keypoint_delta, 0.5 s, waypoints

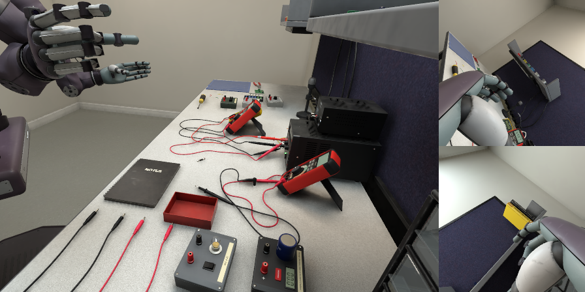R -147 14 385, 98 -16 12, 6 -30 -95, 82, tips 15 -25 137, 15 109 141, 7 35 82, -8 31 77, -23 30 69. L -318 176 954, 94 -12 -31, -30 6 -95, 114, tips 15 24 137, 21 -109 141, 4 -109 141, -13 -110 136, -28 -111 118. Camera 1206, 2 47 88, 100 -3 0

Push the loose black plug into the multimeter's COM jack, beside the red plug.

R512506498494505494501505542t500517502i500485500m500500498r500501494l501502494 L500500500500500500500500500
